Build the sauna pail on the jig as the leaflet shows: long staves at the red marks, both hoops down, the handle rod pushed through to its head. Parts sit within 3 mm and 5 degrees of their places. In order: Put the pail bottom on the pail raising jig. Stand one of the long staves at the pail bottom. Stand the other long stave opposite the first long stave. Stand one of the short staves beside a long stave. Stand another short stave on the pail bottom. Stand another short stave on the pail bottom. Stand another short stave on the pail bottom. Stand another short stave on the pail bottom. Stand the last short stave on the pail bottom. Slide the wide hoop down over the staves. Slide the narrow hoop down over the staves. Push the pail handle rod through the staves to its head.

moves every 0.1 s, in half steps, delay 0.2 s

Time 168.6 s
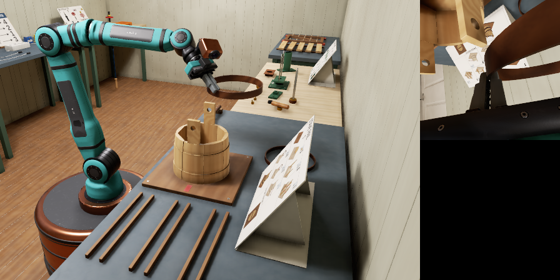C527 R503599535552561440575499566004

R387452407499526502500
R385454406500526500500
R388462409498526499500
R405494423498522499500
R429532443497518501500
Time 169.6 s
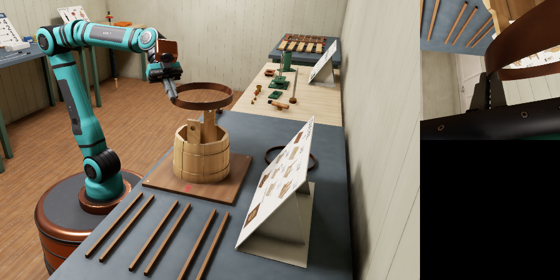C527 R472600507536561429589500545004

hold
hold
hold
hold
hold
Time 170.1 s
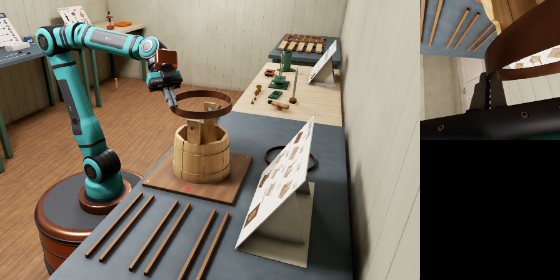C527 R472605507535561429589500545004

hold
R498498504
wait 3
R500504500499500502500
R503512499497500505500
R503520499
R500528500
R499540502
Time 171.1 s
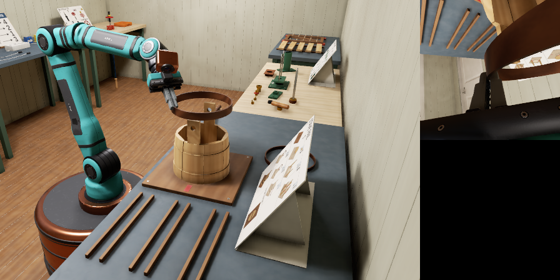C527 R472606507534561428589502545004

R497554501
R499568502
R499576502
R499582502
R497580501
